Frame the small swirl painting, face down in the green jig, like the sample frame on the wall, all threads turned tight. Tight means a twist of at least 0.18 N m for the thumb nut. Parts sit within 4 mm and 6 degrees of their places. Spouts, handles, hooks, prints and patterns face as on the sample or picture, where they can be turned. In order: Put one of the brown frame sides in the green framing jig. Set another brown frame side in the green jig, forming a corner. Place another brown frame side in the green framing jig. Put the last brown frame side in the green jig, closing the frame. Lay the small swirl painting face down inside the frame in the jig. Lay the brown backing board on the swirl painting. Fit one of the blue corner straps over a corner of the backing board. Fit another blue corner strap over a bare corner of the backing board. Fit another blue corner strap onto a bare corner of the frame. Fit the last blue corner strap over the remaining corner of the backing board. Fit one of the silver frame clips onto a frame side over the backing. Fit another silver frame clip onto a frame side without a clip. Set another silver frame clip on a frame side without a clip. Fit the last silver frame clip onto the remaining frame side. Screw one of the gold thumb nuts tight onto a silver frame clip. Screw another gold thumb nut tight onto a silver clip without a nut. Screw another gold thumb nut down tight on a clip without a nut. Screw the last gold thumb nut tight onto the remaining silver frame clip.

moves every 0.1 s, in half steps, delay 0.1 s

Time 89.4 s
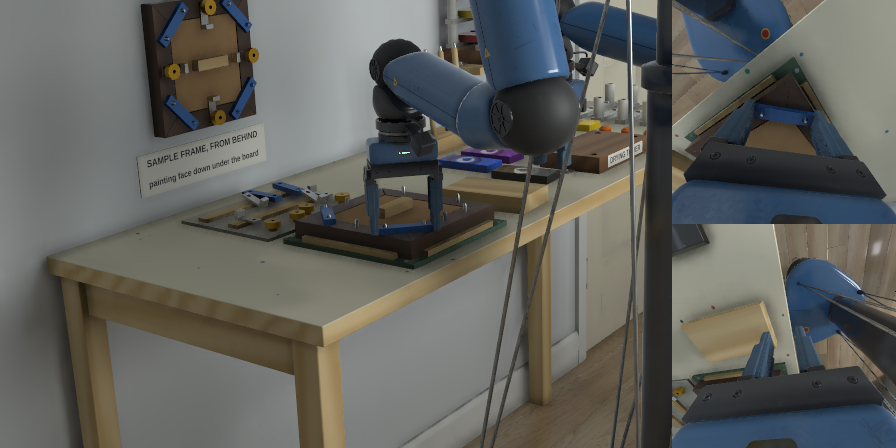C517 R581614682500600500577500436032e653569650 L520623634500600500400500490078e555569562

hold
hold
hold
L500494500
L500486500
L500474500500500500504
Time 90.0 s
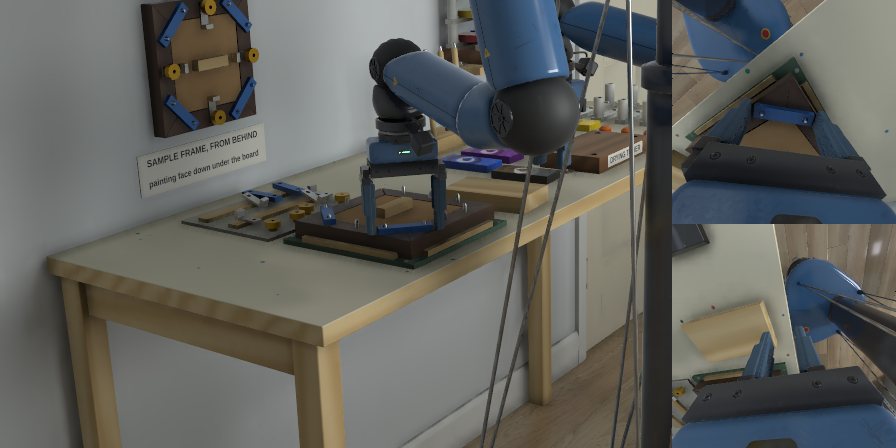C517 R581614682500600500577500436032e653569650 L520623634500600500400500490088e555569562

L500464500
L481468526500508500500
L447484571500522500500
L425494602500530500500
L422498609500530500500
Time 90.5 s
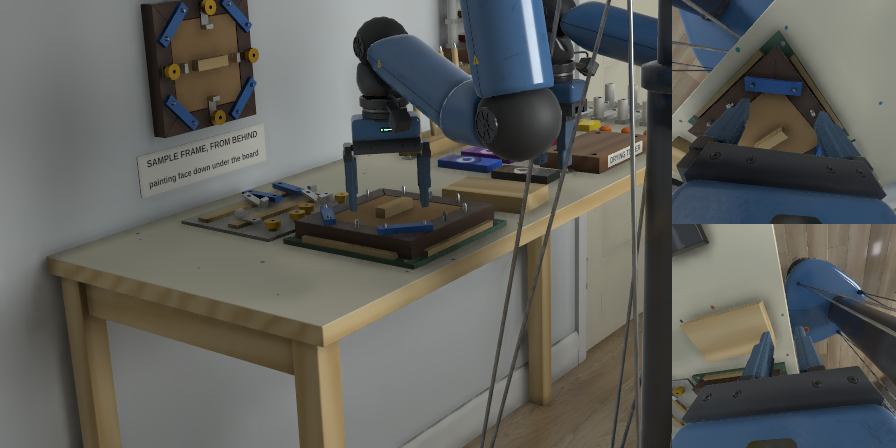C517 R581614681500600500577500436032e653569650 L513616644500600500400500501092e551572571

L426500605500530500500
L427500601499530502500
L427500601500530503500
L428500602502532501500
L428500602502532501500
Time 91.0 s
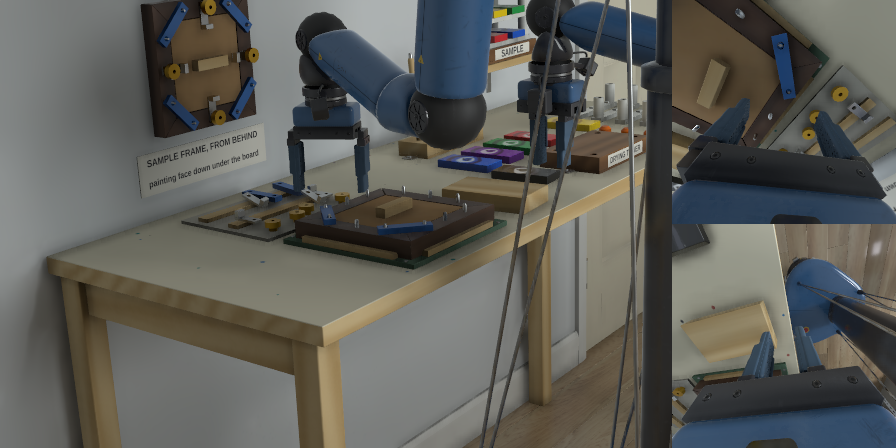C517 R581614682500600500577500436032e653569650 L492616673500600500405500530092e534575603

L426500602500530500500
L426502602500530500500
L426502602502530501500
L433500593502528501500
L442500582502524501500
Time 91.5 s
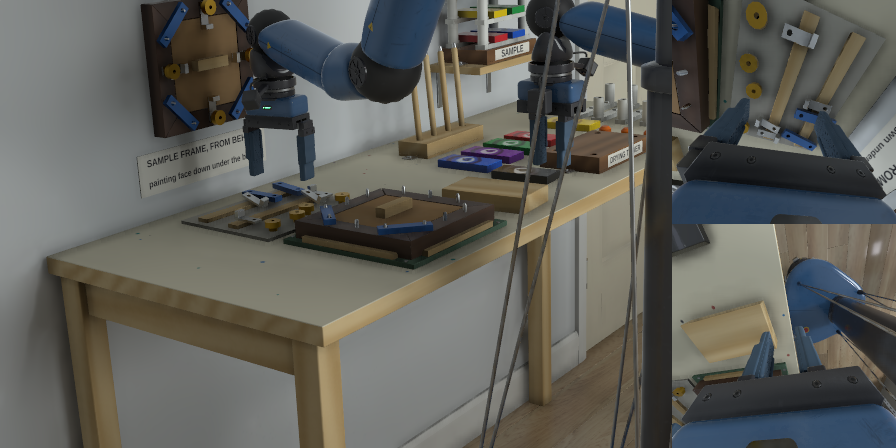C517 R581614682500600500577500436032e653569650 L471617701500600499418501557092e516564631

L458500561502518501500
L476500534502510501500
L490502515502504501500
hold
hold
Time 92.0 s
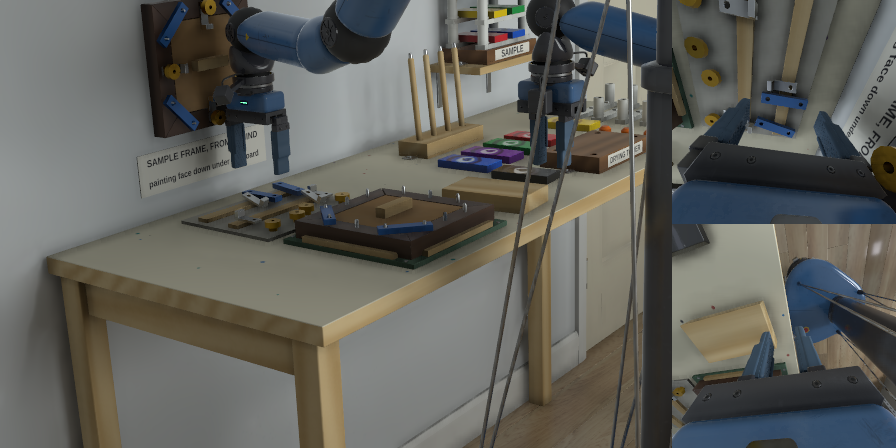C517 R581614681500600500577500436032e653569650 L464617712500600500425500566091e507552645

hold
L499500502
hold
hold
L499506502
L497516503
